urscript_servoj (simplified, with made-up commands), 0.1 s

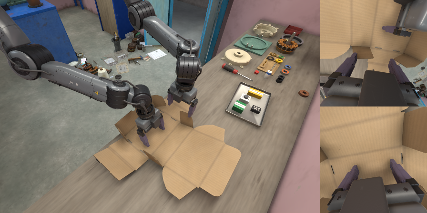R joints 31 -2 -38 53 -20 -64 52, 580 -22 798, 28 2 -96, 7 -100 0, 94. L joints 38 -3 -8 50 -46 -86 -32, 601 121 875, 1 0 -100, -100 -6 -1, 94. Torso joints 535. Base. Camera 827 -270 1409, -42 48 -77, 74 68 2
right: servoj([0.5367, -0.0284, -0.6656, 0.9256, -0.3486, -1.1125, 0.9063])
right: rq_move(1)
left: servoj([0.6619, -0.0533, -0.1409, 0.8666, -0.8042, -1.5048, -0.5667])
left: rq_move(0)
set_torso([0.535])
set_base([0.000, 0.000, 0.0000])

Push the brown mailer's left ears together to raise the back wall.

right: servoj([0.5321, -0.0280, -0.6845, 0.9054, -0.3344, -1.0859, 0.9035])
right: rq_move(0)
left: servoj([0.6271, -0.1170, 0.0061, 0.8984, -0.8861, -1.6763, -0.5565])
left: rq_move(1)
set_torso([0.534])
set_base([0.000, 0.000, 0.0001])
